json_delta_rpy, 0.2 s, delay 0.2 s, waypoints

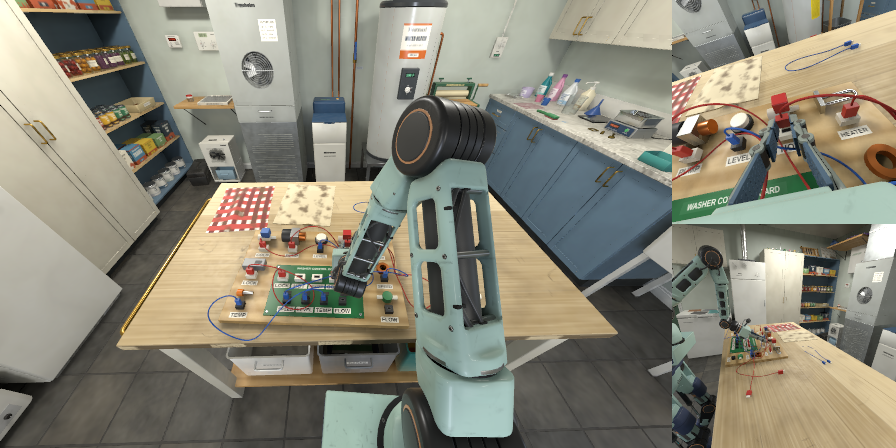R 538 132 74, 85 3 -52, 3 -100 0, 21. Base. Camera 3 140 673, 73 5 -68, 6 -100 0

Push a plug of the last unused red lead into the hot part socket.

{"arm": {"position": {"x": -0.4, "y": 0.3, "z": -6.3}, "rotation": {"roll": 0.0, "pitch": 0.1, "yaw": 0.0}, "grip": 0.00}, "base": {"forward": -0.1, "left": 0.5, "turn_left": 0.0}}
